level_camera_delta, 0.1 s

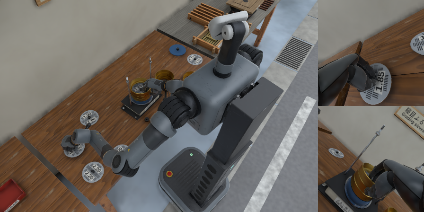R -59 1115 898, -34 92 21, -81 -40 43, 22, tips 17 27 124, 25 66 125, 6 66 124, -14 66 121. L -482 1232 591, 0 100 1, 98 0 -20, 8, tips 16 -35 123, 24 -58 125, 6 -61 125, -13 -53 121. Base. Camera 1274, 0 82 58, 100 0 0

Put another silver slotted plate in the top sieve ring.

R500500500500500500499t500500500i500501500m500500500r500500500 L500499500500500500492t502482494i499510496m500508497r500500500 B500500500
